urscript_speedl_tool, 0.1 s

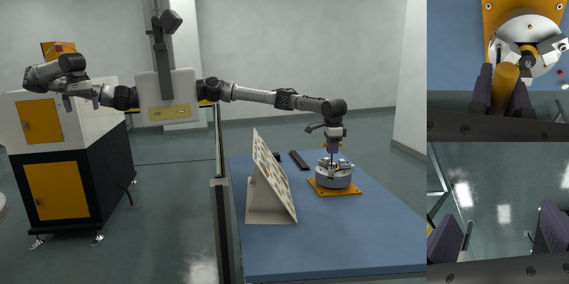R -538 165 1126, 0 100 0, -99 0 -11, 94. L 459 427 1119, 0 100 0, 18 0 98, 17. Base. Camera 628, -3 30 95, 100 9 0

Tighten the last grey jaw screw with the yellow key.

speedl(in_tool([0.000, 0.000, 0.000, 0.00, 0.00, 0.00]), a=5) # right
rq_move(0) # right
speedl(in_tool([0.007, -0.001, 0.000, 0.01, -0.04, 2.10]), a=5) # left
rq_move(235) # left
set_base([0.000, 0.000, 0.00])
